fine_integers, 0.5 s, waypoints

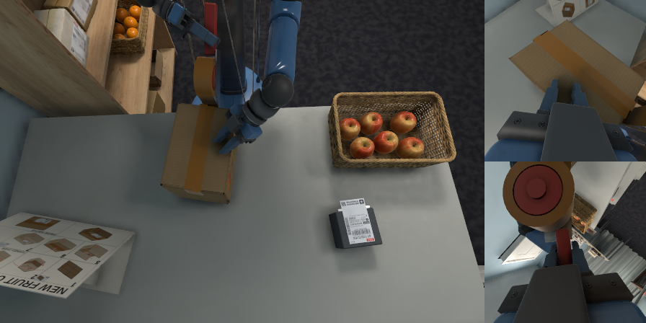R 275 -10 299, 52 80 -29, -59 10 -80, 27. L 558 5 212, 31 -65 -69, -90 -43 -1, 30. Base. Camera 820 75 879, -30 -2 -95, 3 100 -3
27487,-1044,29863,-15610,10250,25,2710,55845,519,21177,21573,-13738,9309,2953,0,0,0

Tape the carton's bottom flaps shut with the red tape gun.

24903,-2637,31323,-15368,13281,3620,46,55732,482,19983,21716,-13797,9049,2953,28,-5,-1
